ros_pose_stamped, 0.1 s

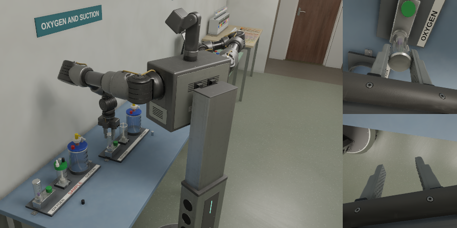R 359 -399 284, 0 0 -100, 75 -66 0, 52. L 442 187 136, 0 0 -100, -87 -49 0, 33. Base. Camera -844 939 1052, 65 -61 -46, -67 -74 6
right_pose: {position: {x: 0.3585, y: -0.3993, z: 0.2836}, orientation: {x: -0.912, y: -0.410, z: 0.002, w: 0.001}}
right_gripper: {position: 0.0521}
left_pose: {position: {x: 0.4421, y: 0.1870, z: 0.1363}, orientation: {x: 0.863, y: -0.505, z: 0.000, w: 0.000}}
left_gripper: {position: 0.0331}
base: {forward: 0.0000, left: 0.0000, turn_left: 0.000}

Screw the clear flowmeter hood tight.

right_pose: {position: {x: 0.3585, y: -0.3992, z: 0.2836}, orientation: {x: -0.912, y: -0.410, z: 0.002, w: 0.000}}
left_pose: {position: {x: 0.4417, y: 0.1877, z: 0.1362}, orientation: {x: 0.705, y: -0.709, z: 0.000, w: 0.000}}
left_gripper: {position: 0.0240}
